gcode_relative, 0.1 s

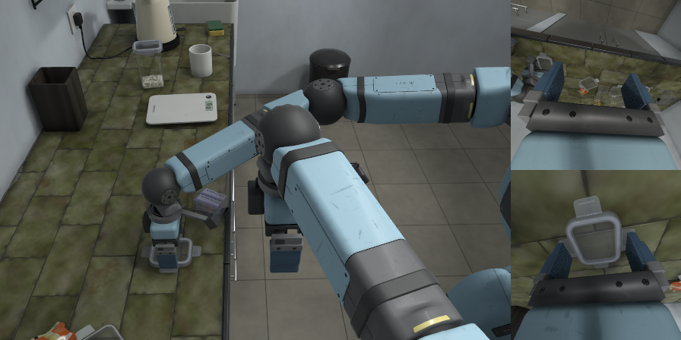R 798 -181 828, 0 0 -100, 0 100 0, 89. L 584 51 1111, 0 0 -100, 0 100 0, 94. Camera 637 491 1600, -3 -77 -64, -100 3 1

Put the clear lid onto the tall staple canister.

T1 G91 G1 X0.0 Y-0.2 Z-2.8
